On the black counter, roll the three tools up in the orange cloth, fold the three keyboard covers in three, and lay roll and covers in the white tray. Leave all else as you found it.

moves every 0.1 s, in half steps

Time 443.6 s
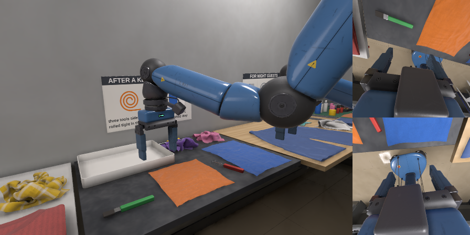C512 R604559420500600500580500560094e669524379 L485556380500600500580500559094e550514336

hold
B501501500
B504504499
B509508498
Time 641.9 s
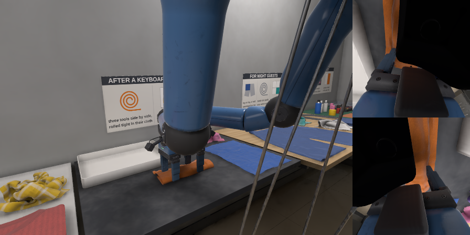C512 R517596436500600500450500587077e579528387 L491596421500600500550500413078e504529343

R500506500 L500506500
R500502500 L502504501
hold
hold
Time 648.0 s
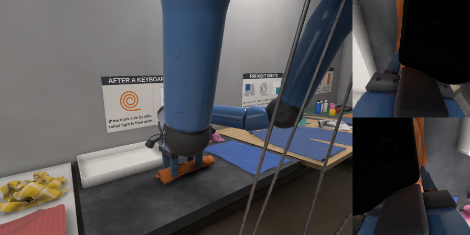C512 R518592434501600499450501586048e580529386 L492592420501600499550499413050e504529342

R513474478491500495497 L513478478491500495500
R517484471488500493497 L518486469488500493500
R521492464484500491497 L522492462484500491500
R523494460483502490497 L523496460483500490500
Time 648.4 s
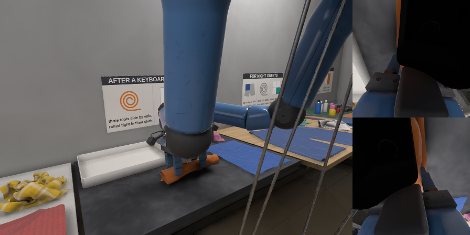C512 R521589429505599491450511586048e581529385 L496589414506599491550489414050e505529340

R523496460483502490497 L524496459481500489500
R524496459481500489497 L524496459481500489500
R524496459481500489497 L524496459481500489500
R524496459481500489497 L522496458481500489500
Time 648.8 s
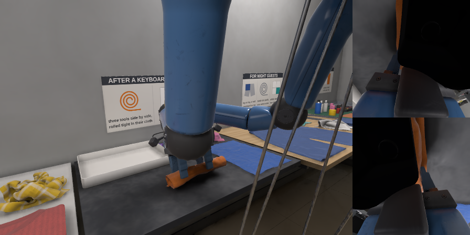C512 R527588418515596475452529583048e582529384 L502588403515596475548471417050e505530339

R523496460483500490497 L522496458483500490500
R518496464484500491497 L520498465486500492500
R513500473488502493497 L515500479490500494500
R507500488495502497497 L505500491
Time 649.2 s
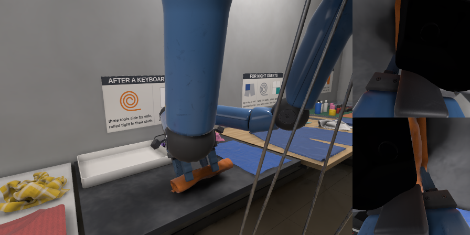C512 R531588411520592466455540580048e583530384 L505588397520592467546461420050e505530338

R502500497498500499497
R500500500500500500497
R500500500499500502497
R500498500499500502497
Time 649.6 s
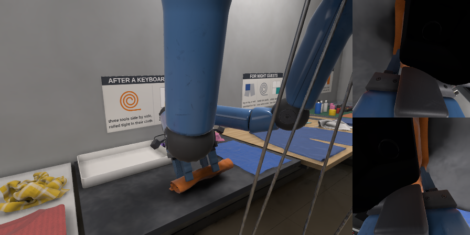C512 R531588411520592465454540579048e583530384 L505588397520592466546461420050e505530338

R500498500500500500497
R500500500500500500497
R500500500500500500497
R500498500500500500497
R500498500502500501497
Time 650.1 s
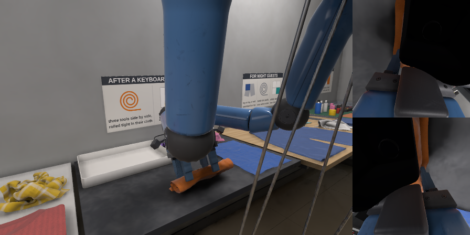C512 R531588411520592465454540579048e583530384 L505588397520592467546461420050e505530338

R500500500502500501497
R501500498500500500497
hold
R500498500500500500497
R500498500500500500497
R500500500500500500497
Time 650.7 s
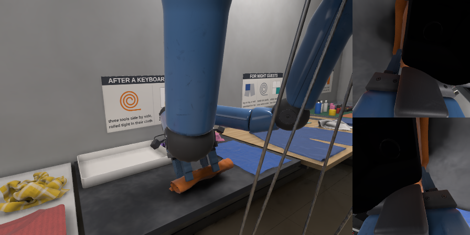C512 R531588411520592465455540580048e583530383 L505588397520592467546461420050e505530338

R500500500500500500497
R500498500500500500497
R500498500500500500497
R500500500500500500497
R500498500499500502497 L501498498
R500488500499500502497e500488500 L501488498e500488500
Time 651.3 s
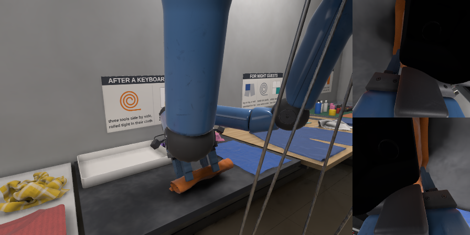C512 R531588411520592465454540579048e583530384 L505588397520592467546461420050e505530338

R500472500e500472500 L500472500e499472502
R500458500500500500497e500462500 L500458500e501460503
R501450498500500500497e500460500 L501452498e500458500
R500450500502500501497e501460498 L501450498e500458500
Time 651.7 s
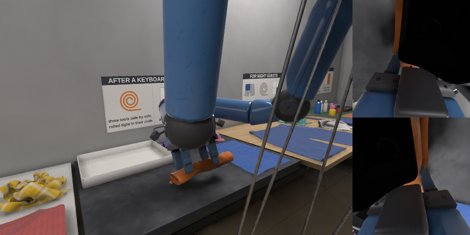C512 R531579411520592465454540579048e583522384 L505579397520592467546461420050e505523338

R500456500500500500497e500460500 L500456500e499458502
R501462498e500460500 L500464500e501460503
R500474500500500500500e500462500 L500476500e499462502
R500492500500500500497
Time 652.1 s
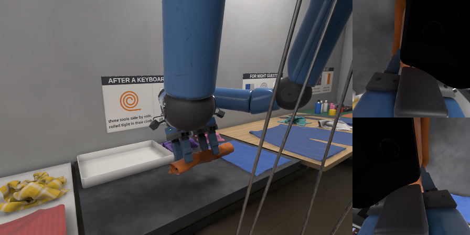C512 R531571411520592465454540579048e583513384 L505571397520592467546461420050e505514338

hold
hold
hold
hold
hold
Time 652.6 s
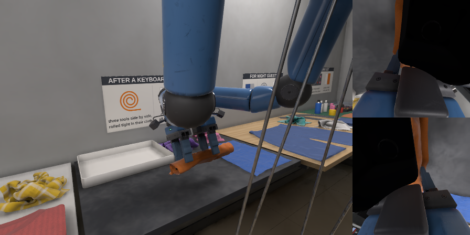C512 R531571411520592465454540579048e583513384 L505571397520592467546461420050e505513338

R502500497 L502502497
R505504491 L505504491498500499500
R508510486498500499500 L509510484497500498500
R512514479497500498500 L512514479497500498500
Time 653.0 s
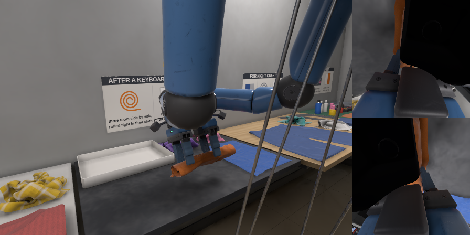C512 R532573409521591464455541579048e584513383 L507573395521591465546459421050e505513337

R515516474497500498500 L515518474497500498500
R517520471497500498500 L518522469494502499500
R517522471495500497500 L518522469494502499500
R517520471495500497497 L518522469495500497500
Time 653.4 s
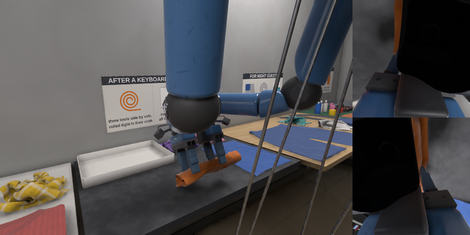C512 R536578403523589461456545578048e587514380 L511578388521590461545456422050e506514333

R518520469495500497497 L518522469493500496500
R518520469493500496497 L518520469491500495500
R518518469490500497500 L519518467491500495500
R519516467490500497497 L520516465491500495500
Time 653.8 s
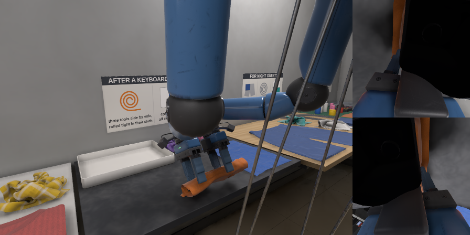C512 R540582396525586456457551575048e589515378 L515582381525586456543449425050e507515330

R520516465491500495497 L520516465490500494500
R520514465490500494497 L520516465490500494500
R519516467490500494497 L520516465490500494500
R518518469490500494497 L519518467490500494500
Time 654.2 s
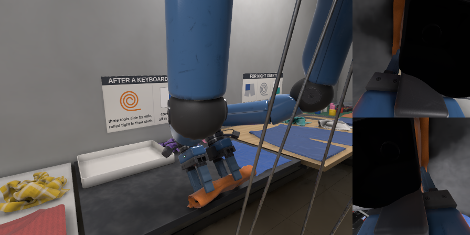C512 R544586389529582451459557571048e591515376 L519586374528582450541443429050e508515327

R516520472488500493497 L514522471488500493500
R514524476490500494497 L513524478488500493500
R509526484490500497497 L509526484492500493500
R505524491492500498497 L506524490495500497500
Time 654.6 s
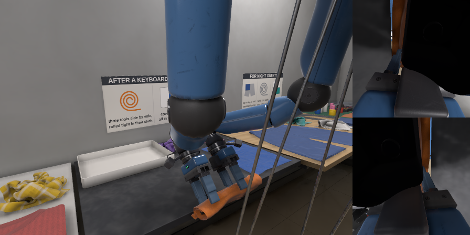C512 R547592384533576444462565565048e590515377 L522592368532575443537434434050e508515329

R500518496497500498497 L502518497497498498500
R501512498498500499497 L500512500
L500506500498500499500
R500500500500500500497
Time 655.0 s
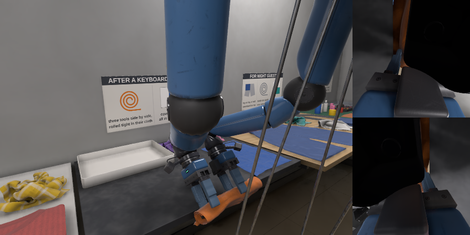C512 R547594383533575442462567565048e588515378 L522594368533574442537433436050e507515331

hold
R500498500500500500497
R500498500500500500497
R500500500500500500497
R500500500500500500497
R499498502500500500497
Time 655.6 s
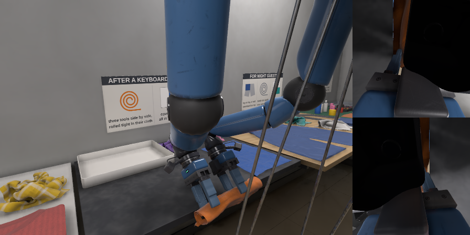C512 R547594383534575443463567565048e588515378 L522594368533574442537433436050e507515331

L500498500
R498498503500500500497 L499498502
R497496505500500500497 L497496505
R497494505500500500497 L496494507
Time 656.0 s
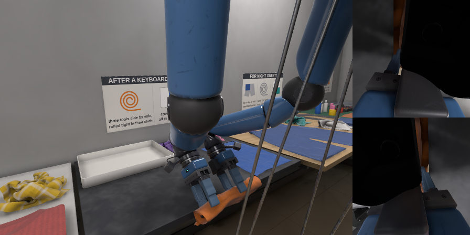C512 R547594384534575443463567565048e587514379 L522594369533574442537433436050e507515332

R497494505 L496494507
R496494507500500500497 L496494507
R496494507500500500497 L497494505
R496494507500500500497 L496494507
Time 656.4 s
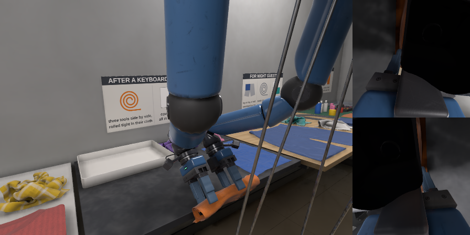C512 R546592385534575443463567565048e586514379 L521592371533574442537433436050e507514333

R494496510500500500497 L494496510
R492496514500500500497 L492498514
R488498516499500502497 L491500516
R490498517 L490500517
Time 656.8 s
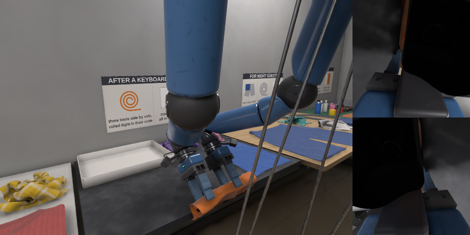C512 R544592388534575442462567564048e584514381 L519592373533574442537433436050e506514336

R491498516500500500497 L490498517
R490498517 L490498517
R490500517502500501497 L491500516502500501500
R490500517505500503497 L491500516505500503500
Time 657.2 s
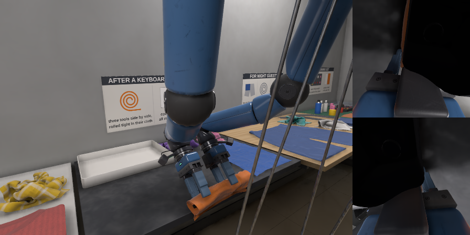C512 R542592392534575443462566565048e581512384 L517592377533574442537433435050e506513340

R490502517509500505497 L490500517509500505500
R490502517510502506500 L490502517510500506500
R490502517510502506500 L490504517510500506500
R489502519514500508500 L489504519512500507500
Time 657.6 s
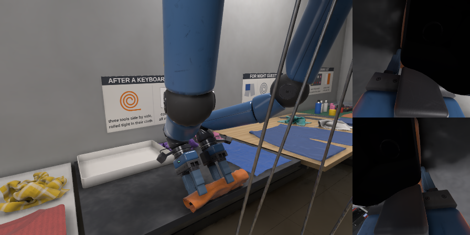C512 R540592396530580448460560569048e581513384 L514592381530580448540440431050e505513340

R489504519516500509500 L489504519516500509500
R490504517516500509500 L490504517517500510500
R490504517517500510500 L491504516517500510500
R490504517521500512500 L490504517519500511500
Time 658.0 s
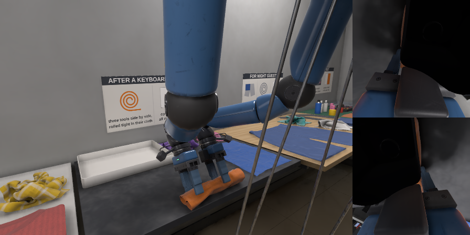C512 R538593400524588458456548576048e584514382 L512593385524588458544452424050e506514336

R489504519521500512500 L490504517521500512500
R490504517519500511500 L490504517521500512500
R490504517520500509500 L490504517519500511500
R490504517522500510500 L492504518519500511500
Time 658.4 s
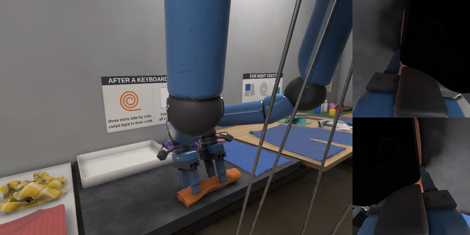C512 R535594404516595472452532582048e589515378 L510594390516595472547468418050e507515330

R490506517521500512500 L490506517519500511500
R491506516519500511500 L491506516519500511500
R491504516519500511500 L492504514519500511500
R491504516519502511500 L491504516519502511500
